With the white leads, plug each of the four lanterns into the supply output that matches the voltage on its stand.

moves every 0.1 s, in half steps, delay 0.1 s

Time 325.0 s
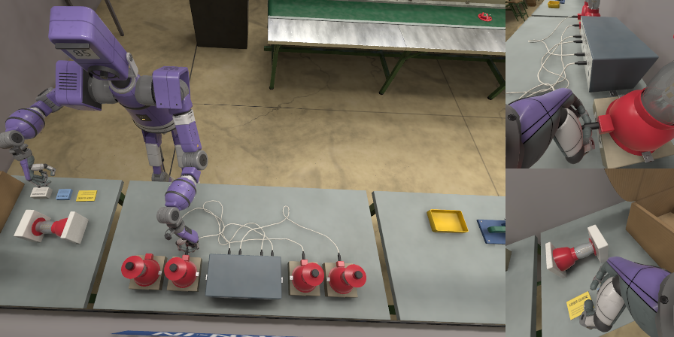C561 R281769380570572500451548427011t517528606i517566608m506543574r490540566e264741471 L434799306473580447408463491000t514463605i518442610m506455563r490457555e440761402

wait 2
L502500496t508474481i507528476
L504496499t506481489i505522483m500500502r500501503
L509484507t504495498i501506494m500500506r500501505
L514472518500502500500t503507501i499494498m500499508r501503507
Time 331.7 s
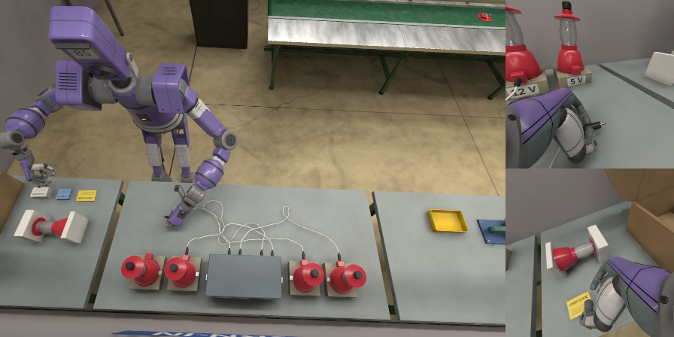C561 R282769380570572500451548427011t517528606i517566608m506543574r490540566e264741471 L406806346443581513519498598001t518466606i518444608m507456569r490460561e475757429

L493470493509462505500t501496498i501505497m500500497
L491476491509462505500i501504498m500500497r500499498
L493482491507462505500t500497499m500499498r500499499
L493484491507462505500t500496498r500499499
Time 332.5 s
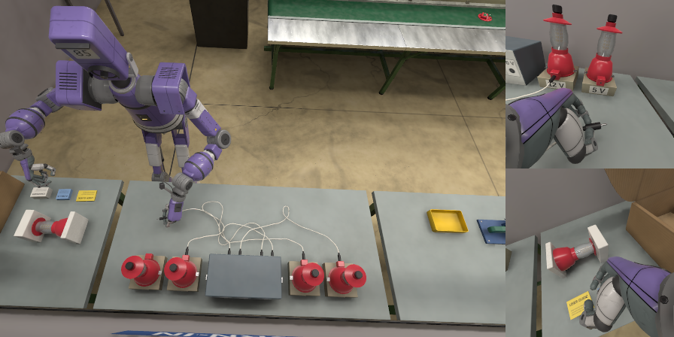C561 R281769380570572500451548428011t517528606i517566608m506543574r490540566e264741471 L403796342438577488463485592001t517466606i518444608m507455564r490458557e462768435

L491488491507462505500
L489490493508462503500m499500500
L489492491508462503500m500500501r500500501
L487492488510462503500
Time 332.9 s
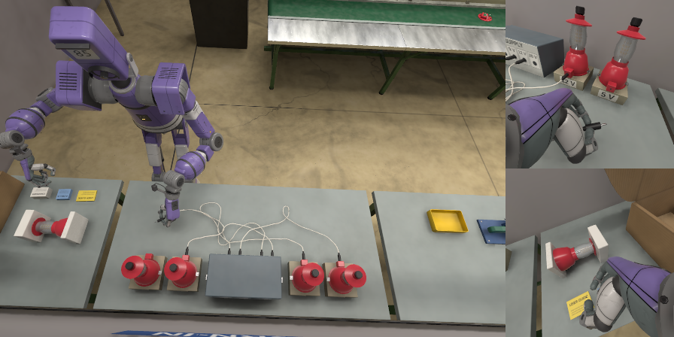C561 R282769380570572500450548427011t517528606i517566608m506543574r490540566e264741471 L402794340440576477443479580001t517466606i518444608m506455564r490457556e450773435

L489496489510462503500
L487500488508462503500
L487504488508462503500e457504476
L486504486510462503500e479496463
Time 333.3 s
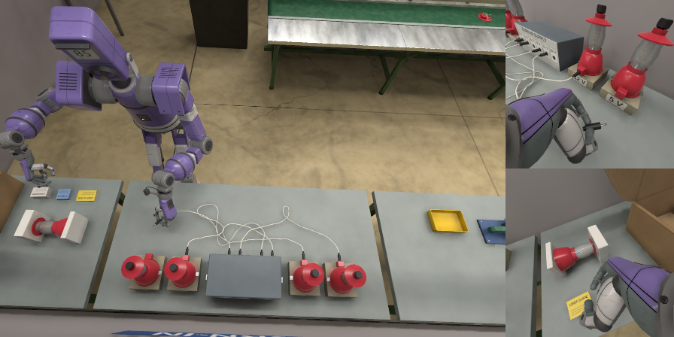C561 R282769380570572500450548427011t517528606i517566608m506543574r490540566e264741471 L399794337445576466425473560001t517466606i518444608m507455564r490457557e439776432

L488506484510462503500e490490456
L488508484510464503500r500501500e488488454
L486508482508462503500e488484450
L487510478507462505500e485482446
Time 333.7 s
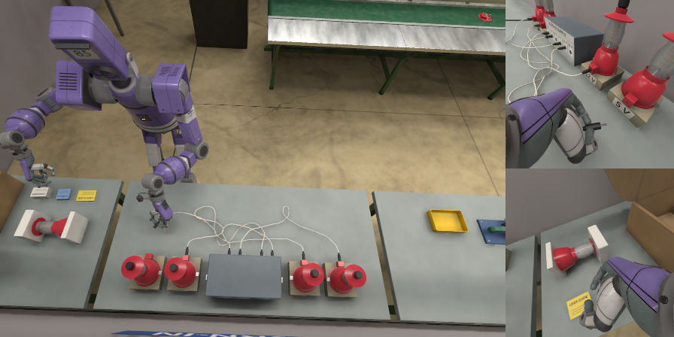C561 R282769380570572500450548427011t517528606i517566608m506543574r490540566e264741471 L397795334454578457413468536001t517466606i518444608m507455564r490458558e436773422

L489512472507462505500e481480445
L492514465510464503500e466482449
L493514461508466503500e454482454
L494512465506474503500
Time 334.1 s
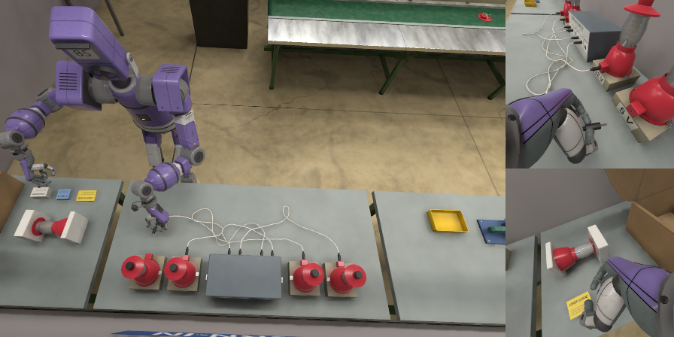C561 R282769380570572500450548427011t517528606i517566608m506543574r490540566e264741471 L396798327464579450407464510001t517466606i518444608m507455564r490458558e430770412

L497508473504482502500
L500504486
hold
L500500500500500500500
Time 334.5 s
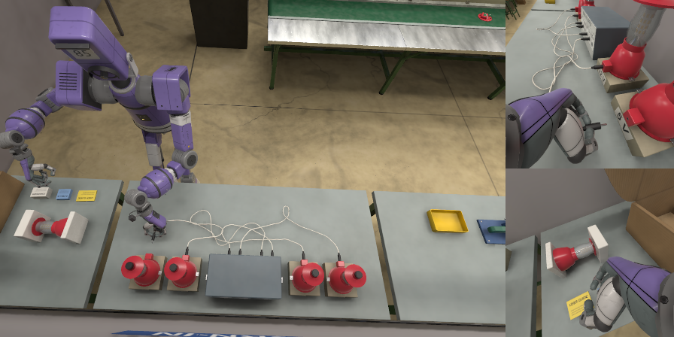C561 R282769380570572500451548427011t517528606i517566608m506543574r490540566e264741471 L395799323468580449407462499001t517466606i518444608m507455564r490458558e426768409

hold
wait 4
L499500490500498500500
L499500480500496500500
L498500467500494500500
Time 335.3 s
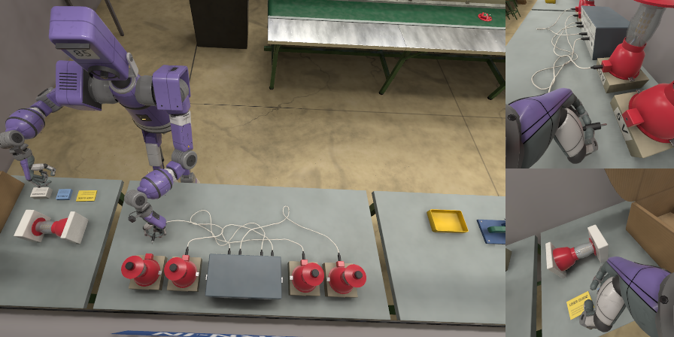C561 R282769380570572500451548427011t517528606i517566608m506543574r490540566e264741471 L395799320469580448407462498001t517466606i518444608m507455564r490458558e425767407

L497500463500494498500
L496498465
L499500474
L500500482
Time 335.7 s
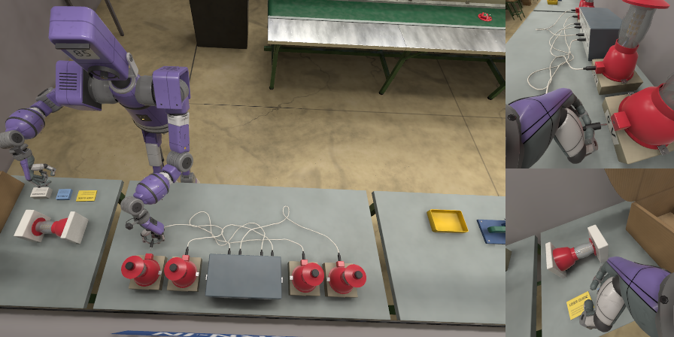C561 R281769380570572500450548427011t517528606i517566608m506543574r490540566e264741471 L395800314471580448407463495001t517466606i518444608m507455564r490458558e421764402

L500500486
L500500488
L500500488
L500500488
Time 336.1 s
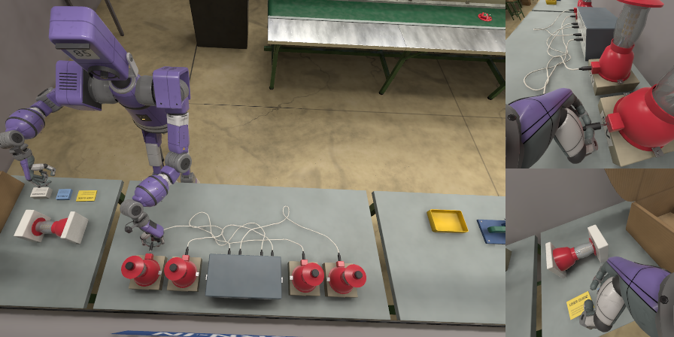C561 R281769380570572500451548427011t517528606i517566608m506543574r490540566e264741471 L395799311471580448407463495001t517466606i518444608m507455564r490458558e420762400

L499500492
L501500494
Lt501495498i501505497
Li501506497m500500499r500499499
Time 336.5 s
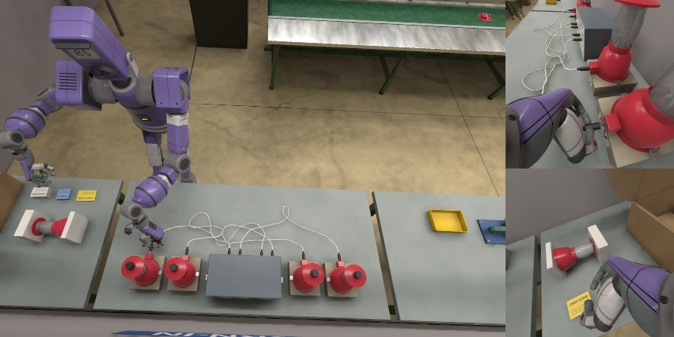C561 R281769380570572500451548427011t517528606i517566608m506543574r490540566e264741471 L395799310471580448407463495001t517466606i518444608m507455564r490458558e420761400

Lt501494497
Lt502490496i502510495
Lt503482490i504517489m500500501r500500501
Lt504474482i506524480
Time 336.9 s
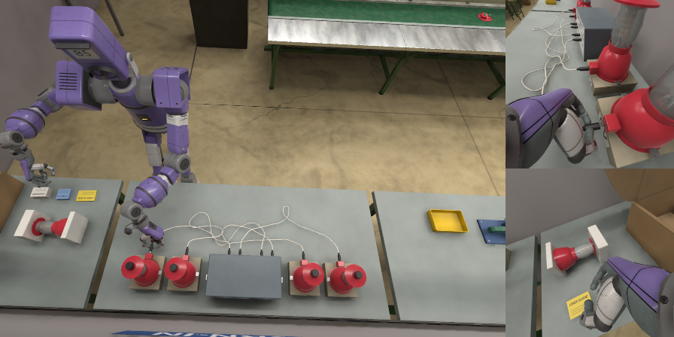C561 R281769380570572500451548427011t517528606i517566608m506543574r490540566e264741471 L395799310471580448407463495001t517465606i518444608m507456564r490457557e420761400

L499500494t505472480i507526478m499500500r500501500
L497500490500498500500m500500499r500500499
L498498488502496500500
L498498486502494500500i507527477r500499499
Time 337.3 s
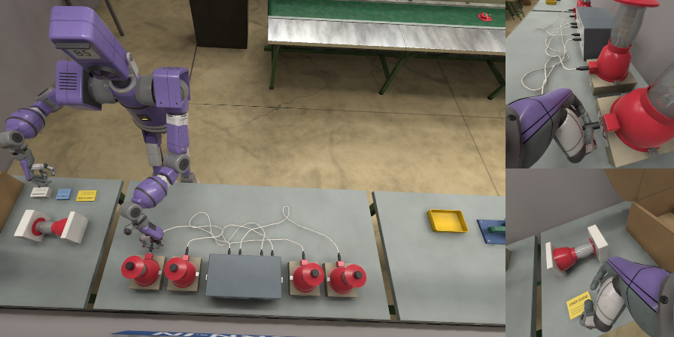C561 R281769380570572500451548427011t517528606i517566608m506543574r490540566e264741471 L394799309471580448407463494000t517464606i518443609m507456564r490457557e419760399

L500498486504492501500m500499499
L500498486502492500500
L500496482502492500500e495480479
L501496480502492500500e497476475
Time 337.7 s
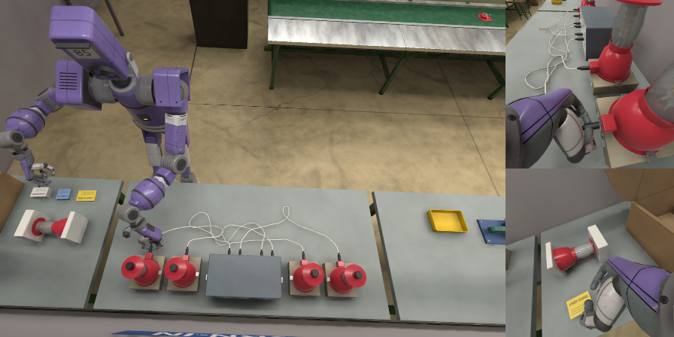C561 R281769380570572500451548427011t517528606i517566608m506543574r490540566e264741471 L394799308474581448408463488000t516463606i518443609m507455563r490457556e417758396

L501496478502494500500e497474475
L501496476502494500500e495474475
L501498476e497476477
L500498482500496500500e498480482
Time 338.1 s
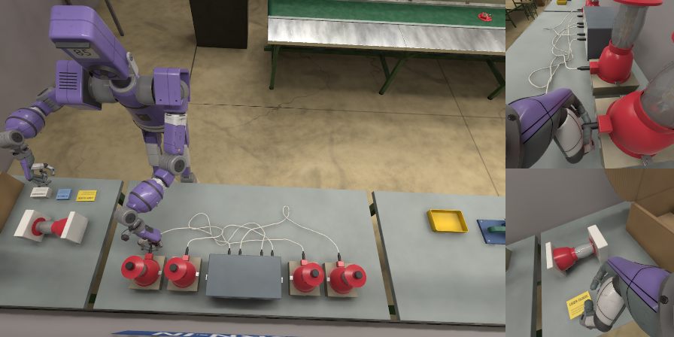C561 R281769380570572500451548427011t517528606i517566608m506543574r490540566e264741471 L394799306476582449408463484000t514463605i518442609m507455563r490457556e417755393

L500498484e498486486
hold
hold
hold
L503500490496508499500
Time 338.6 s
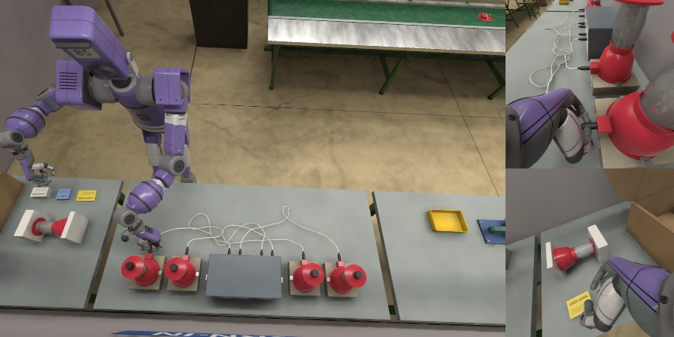C561 R282769380570572500451548427011t517528606i517566608m506543574r490540566e264741471 L394799306476582448409463483000t513462605i518442609m507455563r490457556e417754392

L504500497494514499500
L506502503494514499500
L505502505496510499500
L504502501
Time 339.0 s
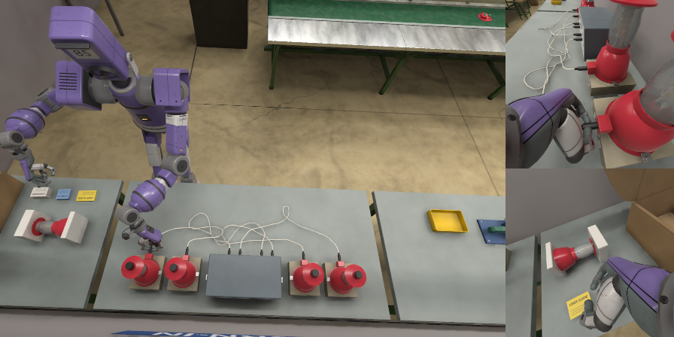C561 R281769380570572500451548427011t517528606i517566608m506543574r490540566e264741471 L394799307472580447407463492000t515463606i518443609m507455563r490457556e421757395

L502500496
hold
hold
L502500496
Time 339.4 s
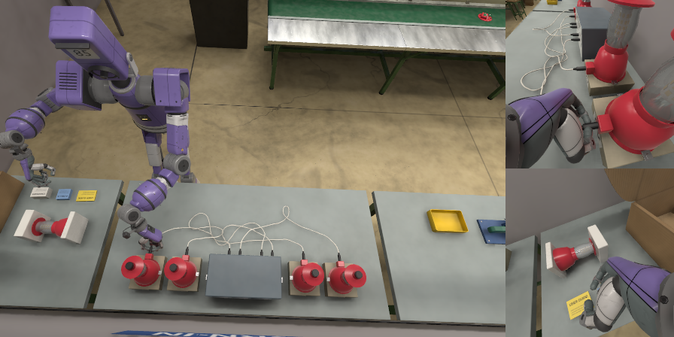C561 R281769380570572500451548427011t517528606i517566608m506543574r490540566e264741471 L394799307472580448407463493000t515463606i518443609m507455563r490457556e421757395

hold
Lt507474480
L502498496t505480487i505521485m500501503r500501502
L504494499t503495496i501505494m500502507r500501505
L509482507t502507502i499493499m500500508r500503507
L512468520500502500500t503509502i499491499m500502505r500502507
L515456542500508502500t502510503i499491500m500500502r500501505
L514454562502514502500t500504499i499496500m500500502r500500503
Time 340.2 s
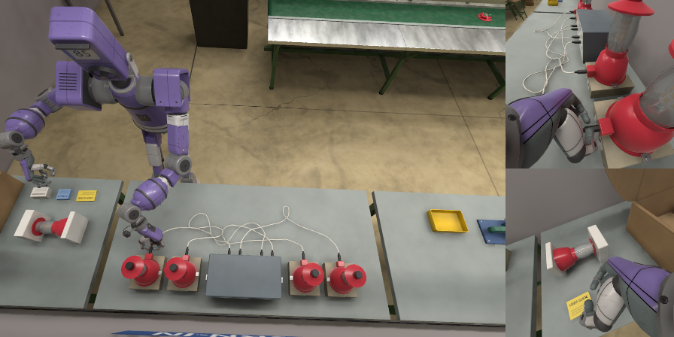C561 R281769380570572500451548427011t517528606i517566608m506543574r490540566e264741471 L396795309471580448407463494009t517470607i518436608m507457571r490460564e425759397

L524456576501522504500m500500504e569530545
L536458583499530504500i500501500e586528554
L560468580499534504500t500499500e601520562
L579476573501536506500e610510569
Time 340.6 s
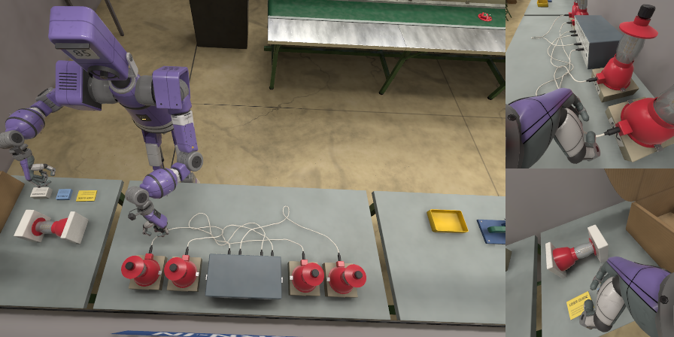C561 R281769380570572500451548427011t517528606i517566608m506543574r490540566e264741471 L401786325461579453409461510012t517472606i517434608m507457574r490460566e441765408

L590478566501534506500e614498571
L592478566499534504500
L592478566499536504500
L590478566501536504500
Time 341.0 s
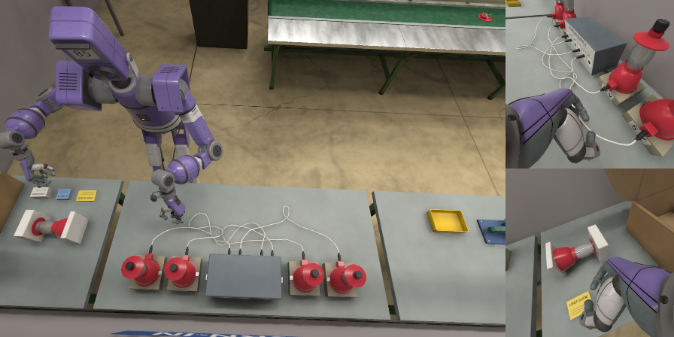C561 R282769380570572500451548427011t517528606i517566608m506543574r490540566e264741471 L419781339448577464415458532011t517472607i517434608m507457575r490460566e464763424

L588480564501534504500
L588480564499534506500
L588480564499534506500
L592478566501534504500
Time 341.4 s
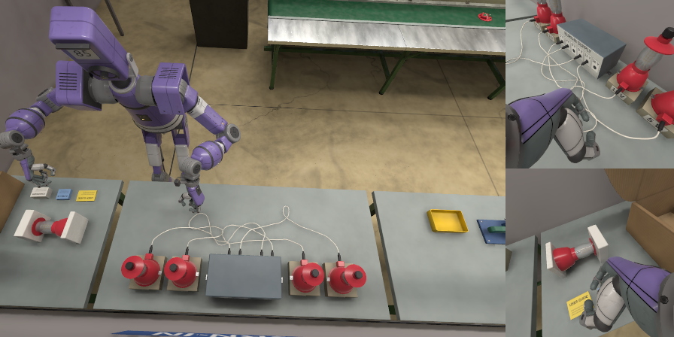C561 R281769380570572500451548427011t517528606i517566608m506543574r490540566e264741471 L439776355437575480429455553011t517472607i517434608m507457575r490460566e483752443

L590476564499534504500
L587476562499532506500
L585478561499532506500
L579482557499530504500
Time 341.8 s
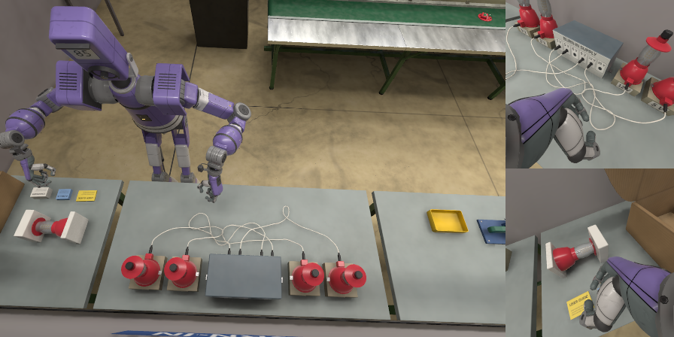C561 R281769380570572500451548427011t517528606i517566608m506543574r490540566e264741471 L455772367432573493443453567011t517472607i517434608m507457575r490460566e490742461

L563486544500524502500
L543490530502516502500
L520496515502508500500
hold
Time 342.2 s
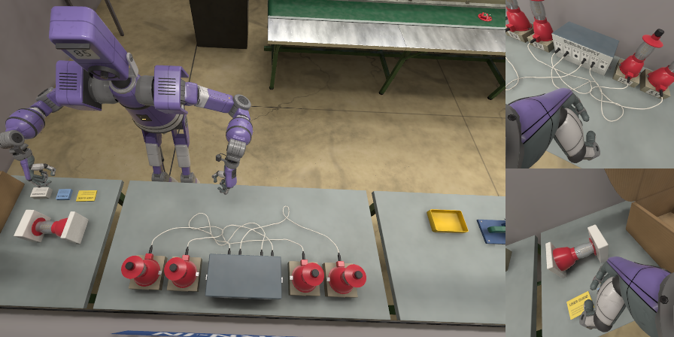C561 R281769380570572500451548427011t517528606i517566608m506543574r490540566e264741471 L467769376430572503454452575011t517472607i517434608m507457575r490460566e489740466

L500500500
hold
hold
hold
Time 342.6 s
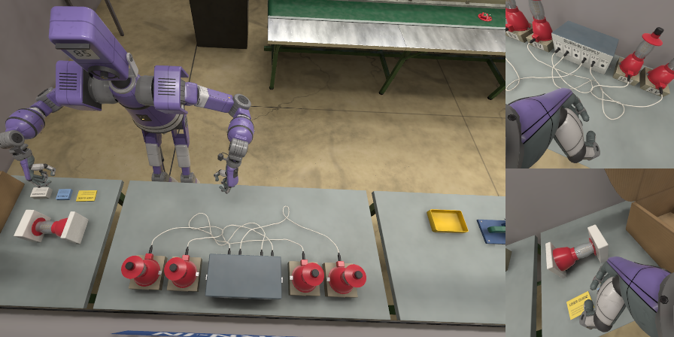C561 R281769380570572500451548427011t517528606i517566608m506543574r490540566e264741471 L467769376431572504454452575011t517472607i517434608m507457575r490460566e489740466

hold
hold
hold
hold
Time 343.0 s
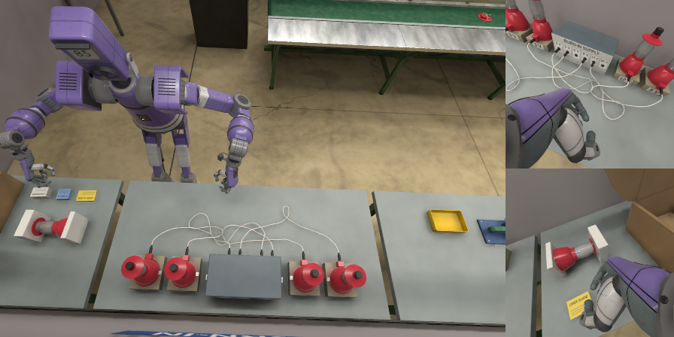C561 R281769380570572500451548427011t517528606i517566608m506543574r490540566e264741471 L467769376431572504454452575011t517472607i517434608m507457575r490460566e489740466

done
